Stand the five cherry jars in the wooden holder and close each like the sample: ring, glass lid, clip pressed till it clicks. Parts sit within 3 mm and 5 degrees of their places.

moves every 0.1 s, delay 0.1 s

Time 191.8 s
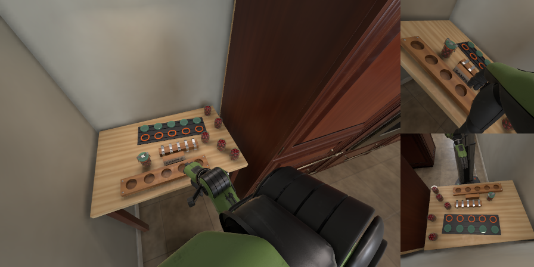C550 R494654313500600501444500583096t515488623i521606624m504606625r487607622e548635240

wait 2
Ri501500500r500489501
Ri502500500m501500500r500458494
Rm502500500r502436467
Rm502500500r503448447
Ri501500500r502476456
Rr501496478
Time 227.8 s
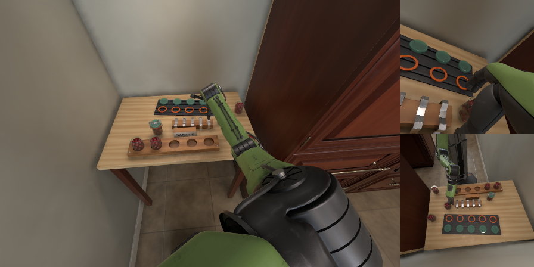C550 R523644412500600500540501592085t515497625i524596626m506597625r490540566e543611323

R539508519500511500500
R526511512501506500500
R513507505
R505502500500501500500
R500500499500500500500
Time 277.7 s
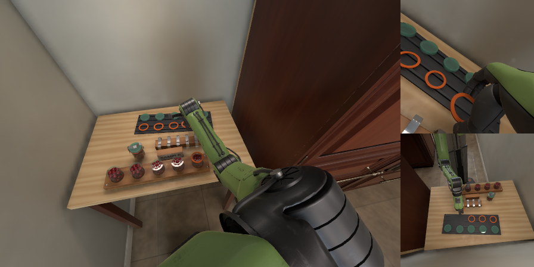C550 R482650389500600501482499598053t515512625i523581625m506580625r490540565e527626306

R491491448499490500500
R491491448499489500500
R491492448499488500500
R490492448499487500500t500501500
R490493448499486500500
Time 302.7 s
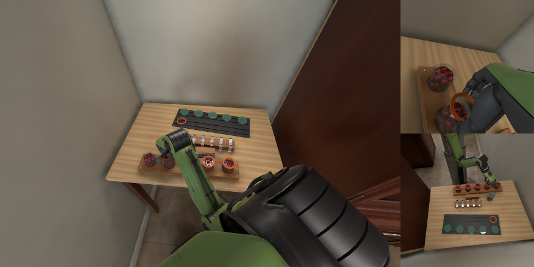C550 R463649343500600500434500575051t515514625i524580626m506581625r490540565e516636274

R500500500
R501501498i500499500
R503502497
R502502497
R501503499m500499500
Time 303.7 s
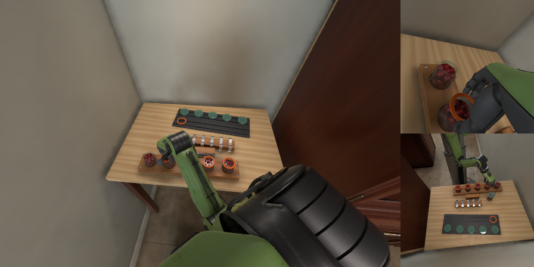C550 R464651342500600500434500575050t515514625i524579626m506579625r490540565e517637272

R500501500t500498500i500502500m500502500r500500501
Rt500497500i500504500m500503500
hold
hold
Rm500501500
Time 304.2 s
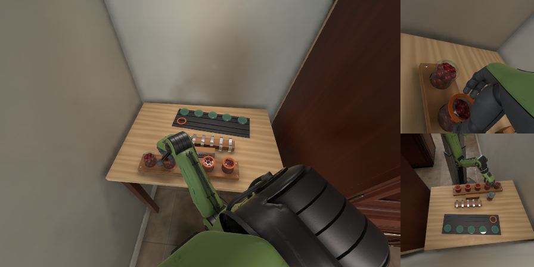C550 R464651342500600500434500575056t515512625i524583626m506582625r490540566e517637272

R500501500
R500502500
R500504499
R500504499
R500504500
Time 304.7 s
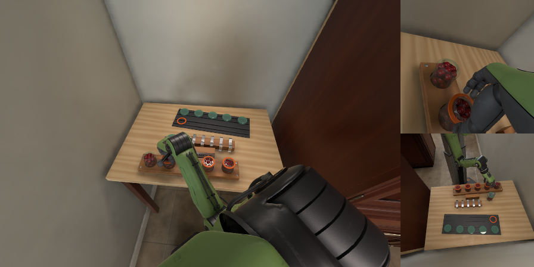C550 R464653342500600500434500575057t515511625i524583626m506583625r490540566e517637271

hold
R500502500
hold
hold
hold
Rt500497500i500503500m500503500
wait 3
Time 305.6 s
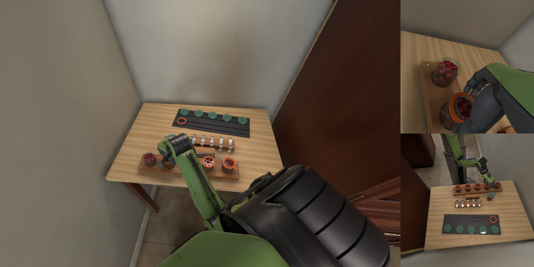C550 R464654342500600500434500576062t515509625i524586626m506586625r490540566e518637271

R500493500
R500482500
R499474501
R499475500
R500482500
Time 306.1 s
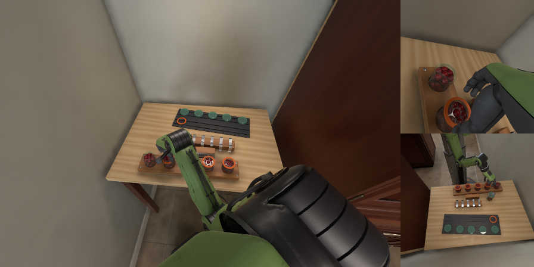C550 R464645342500600500434500575062t515508625i524586626m506586625r490540566e515636275

R500491500
R500497500
hold
hold
B504500504
B517500516
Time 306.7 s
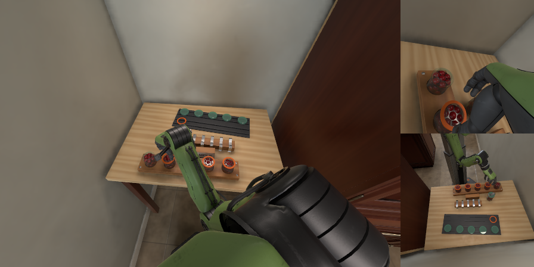C550 R464643342500600500434500575062t515508625i524586626m506586625r490540566e514636276

B533501533
R496502503 B544502545
R494503505499499499500 B544502545
B535501534
R502498496 B519501518
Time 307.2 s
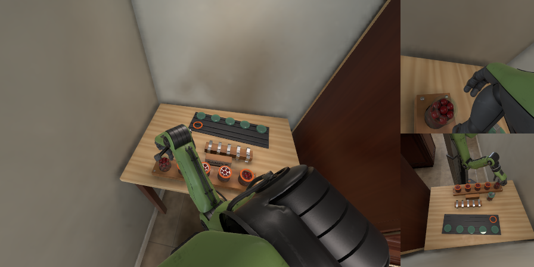C550 R464643341501600499434501575062t515508625i524586626m506586625r490540566e513635276

R505497494
hold
R502499499
R499501502
hold
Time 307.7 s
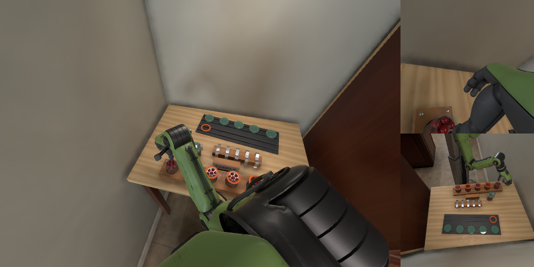C550 R463643342500600500434500575062t515508625i524586626m506586625r490540566e513636276

hold
hold
hold
hold
hold
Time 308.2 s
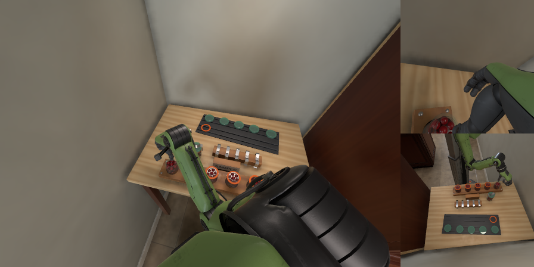C550 R463643342500600500434500575062t515508625i524586626m506586625r490540566e514636276

R506500508500504500500
R513500516500509500500
R519500526500514500500
R523500532500516500500
R525500535500518500500
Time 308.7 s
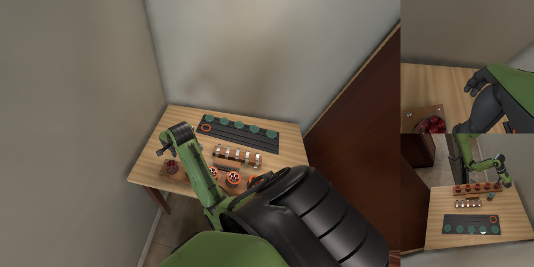C550 R469643350500600499445501584062t515508625i524586626m506586625r490540566e521635284

R526500536500518500500
R527500537500518500500
R528500538501518500500
R529500539501518500500
R529500539500518500500
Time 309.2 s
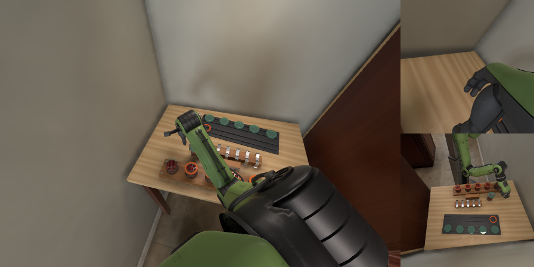C550 R483643368500600500475500597062t515508625i524586626m506586625r490540566e531631298

R530500540500518499500
R531500541500517499500
R532500542501517500500
R532501542501516500500
R531507541501514500500
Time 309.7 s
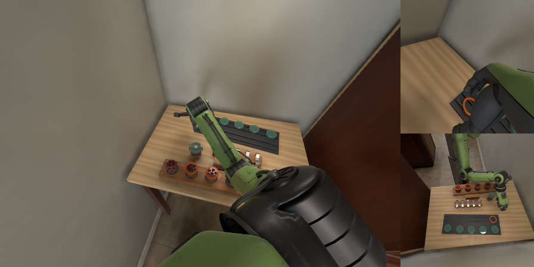C550 R498643389500600499506501600062t515508625i524586626m506586625r490540566e538622311

R529516538500511500500
R523530529500506500500
R517539520
R509537510501499500500
R504528503501498500500
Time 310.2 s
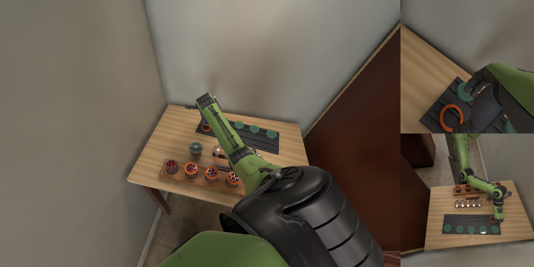C550 R510656405500600499519501598062t515508625i524586626m506586625r490540566e539619316

R501515499
hold
hold
hold
hold
R500503499500499500500
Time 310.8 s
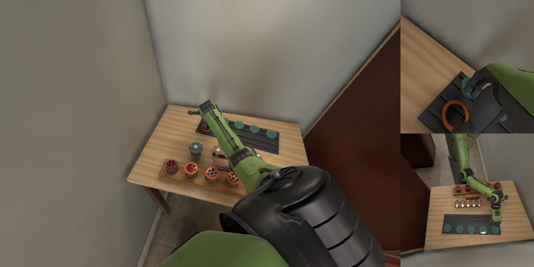C550 R510662405500600500518500598062t515508625i524586626m506586625r490540566e539620315

R500507498
R499511498500499500500
R499513499500498500500
R500515500
R500514500500498500500
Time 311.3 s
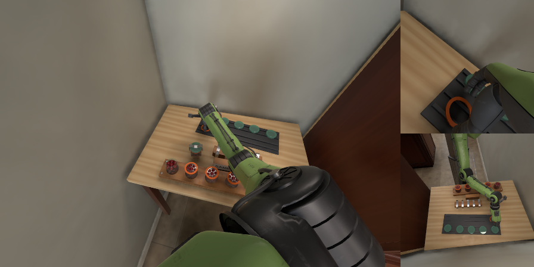C550 R510667405500600500515500599062t515508625i524586626m506586625r490540566e539620314

R500510500
R500506499500499500500
R500505499
R500505500
hold
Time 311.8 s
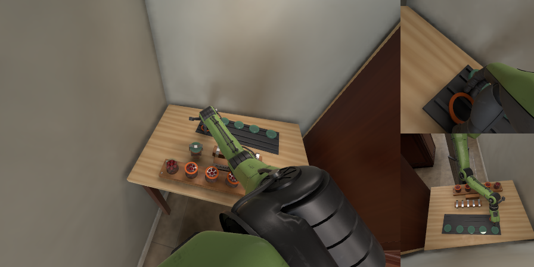C550 R510671405500600500514500599062t515508625i524586626m506586625r490540566e539621313

Rt500504500i500496500m500496500
Rm500495500
Rt500504500i500495500
Rt500501500i500499500m500499500
Ri500501500r500500499
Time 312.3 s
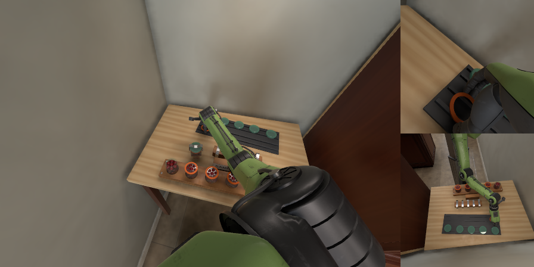C550 R510671405500600500514500599055t515512625i524582626m506582625r490540566e538621313

Rt500501500i500501500
Rm500499500
Ri500499500
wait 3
Rt500501500
hold
hold
R500487500500501500500
R500472500500503500500
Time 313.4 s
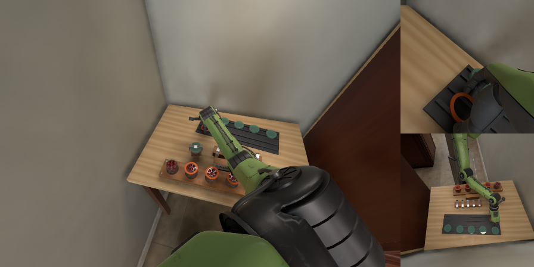C550 R510670405500600499514501599054t515512625i524582626m506581625r490540565e539621313

R499458498500505500500t500501500
R496452495500505500500
R490452486500502500500
R484459475500498500500
R478473464499493499500
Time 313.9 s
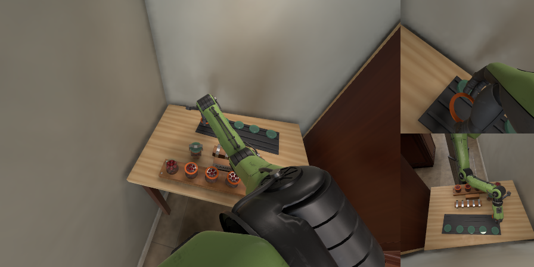C550 R508648401500600500519500598054t515512625i524582626m506581625r490540565e540620314

R474485458499488499500t500501500
R471494454499485500500
R470497454500484500500
R470499454499483500500m500499500
R470500454499482500500
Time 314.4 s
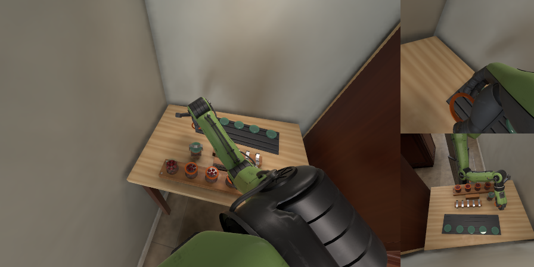C550 R494642379501600500496500600054t515512625i524582626m506581625r490540565e537628302

R471500455499481500500i500499500
R472499457500481500500
R473499459500482501500
R474500459499482501500t500501500
R475500460499481500500
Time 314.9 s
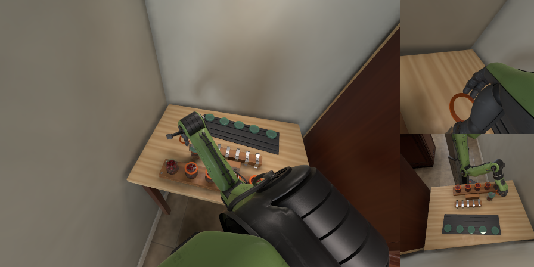C550 R481642357500600500464500593053t515512625i524581626m506581625r490540565e528635287

R475501462500481500500
R476505463499481500500
R477510464499483500500
R483515474499487500500t500501500
R490518484500493500500
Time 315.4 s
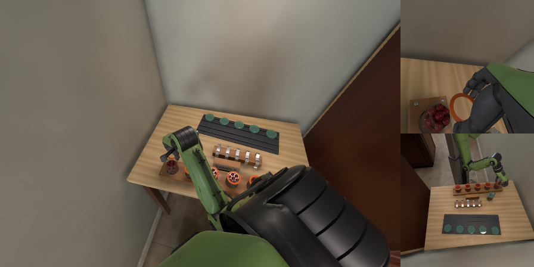C550 R469644338501600500436501577053t515513625i524581626m506581625r490540565e519637271

R496513493
Rm500499500
R499501500500500500500
R499500500
Rt500501500
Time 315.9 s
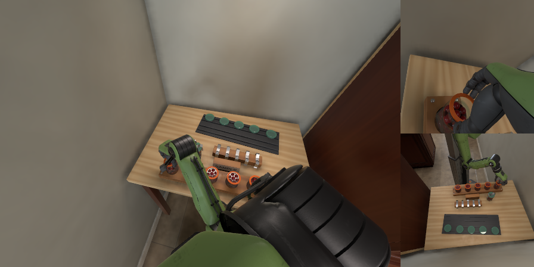C550 R467649336501600500433501574053t515513625i524581626m506581626r490540565e519638267

R501500498
R502501496
R502503497
R500503499
R500504500
